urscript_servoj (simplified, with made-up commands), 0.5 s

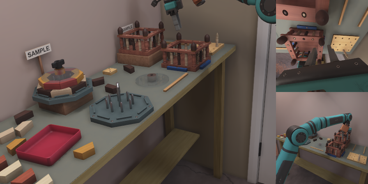R joints 2 26 61 -9 104 142, 865 -60 1010, -19 -14 -97, 57 -82 0, 36. Camera -127 950 1324, 73 -55 -41, -63 -77 -9
servoj([0.0341, 0.4489, 1.0637, -0.1495, 1.8133, 2.4777])
rq_move(172)

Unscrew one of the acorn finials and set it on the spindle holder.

servoj([0.0352, 0.4432, 1.1438, -0.1472, 1.7420, 2.4879])
